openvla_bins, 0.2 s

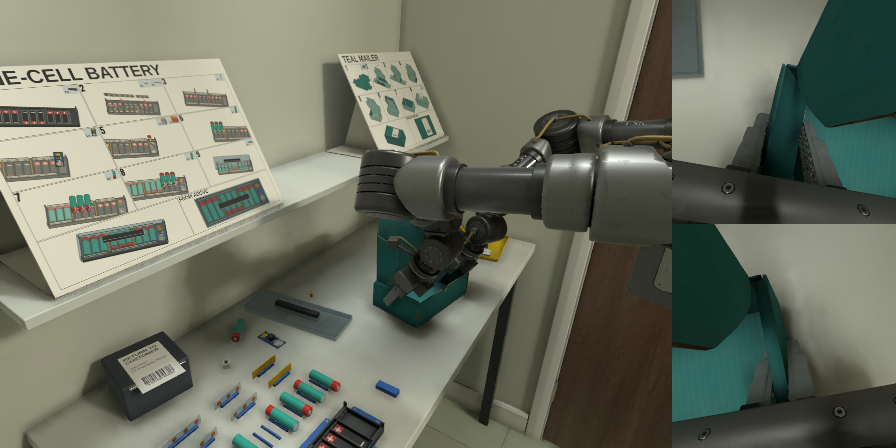R 285 142 1170, -37 63 68, 72 -27 64, 9. L 141 176 1035, -38 61 69, 71 -29 65, 32. Base. Camera 613, 0 -92 -39

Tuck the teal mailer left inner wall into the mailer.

128 128 128 128 128 128 10 122 133 131 127 129 129 20 128 128 128
